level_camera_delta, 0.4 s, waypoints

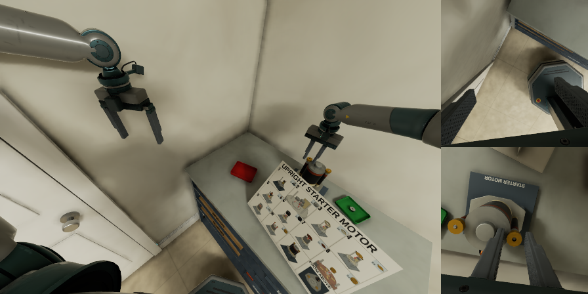R 447 543 502, 0 100 0, -69 0 72, 33. L -274 321 399, 0 100 0, 98 0 -21, 128. Base. Camera 1610, 0 68 73, 100 0 0

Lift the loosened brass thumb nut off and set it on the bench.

R500500499500626500500 L500500500 B500500500
